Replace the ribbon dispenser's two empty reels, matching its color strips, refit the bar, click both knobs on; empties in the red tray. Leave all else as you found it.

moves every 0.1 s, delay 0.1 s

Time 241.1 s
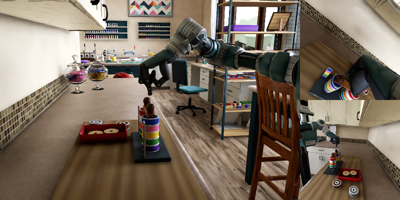C513 R504534449487599495402487488000t521544581i518548625m506544575r490540567l478539559e575512525

R530470502i499500500
R534475503
R529482502
R520488500
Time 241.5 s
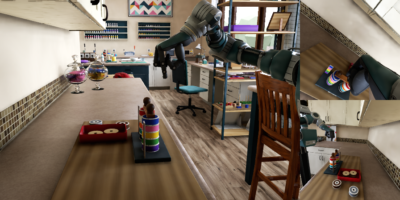C513 R517524451487599495402486488000t521544581i517548624m506544575r490540567l478539559e580507528

R510494499500500499500
hold
hold
hold
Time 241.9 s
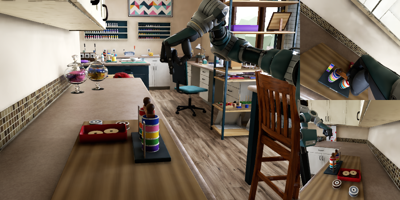C513 R519522451487599495402487488000t521544581i517548624m506544575r490540567l478539559e581506528

Ri500501500
Rt500501508i499509503m500500504
Rt498492529i498526505m499502521r500498513l500498506
Rt495468542i500541503m498523541r499509538l500500526
Rt495449533i503545499m498555544r497546553l497525546
